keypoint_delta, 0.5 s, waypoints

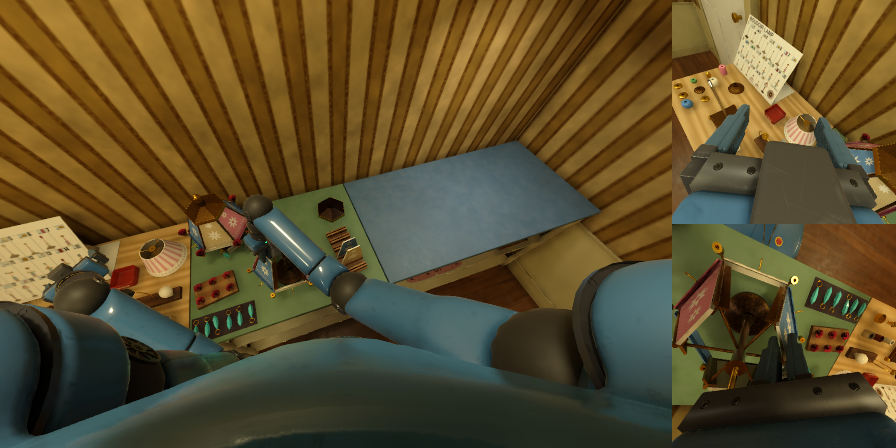R -238 693 312, -15 97 -17, -65 -23 -73, 13. L -667 548 207, -79 46 42, 47 -1 88, 94. Base. Camera 934, 0 84 54, 100 0 0

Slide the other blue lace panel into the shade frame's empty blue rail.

R505477502497499500495499501 L500500500 B500500500
